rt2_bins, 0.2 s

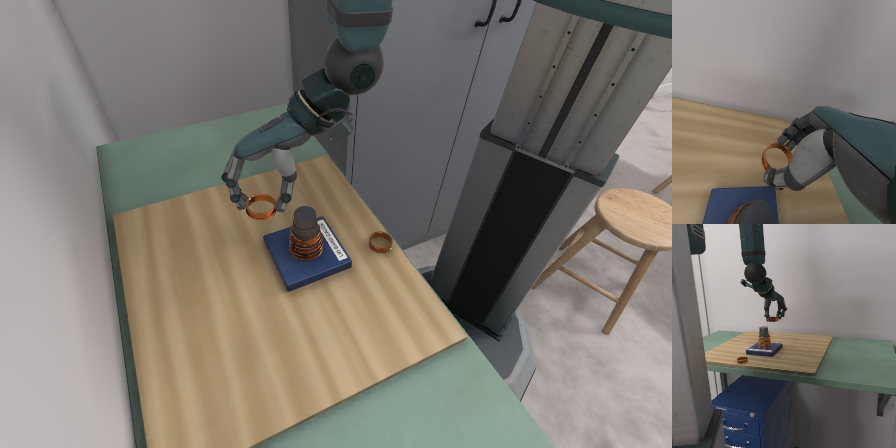R 495 -269 149, 27 11 -96, 59 -81 8, 41, tips 15 18 124, 21 75 125, 4 75 125. Base. Camera 762 80 560, -54 -42 -73, -63 78 2

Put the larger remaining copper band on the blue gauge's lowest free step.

0 107 148 129 130 132 133 184 128 128 128 128 128 128 128 128 128 128 128 128
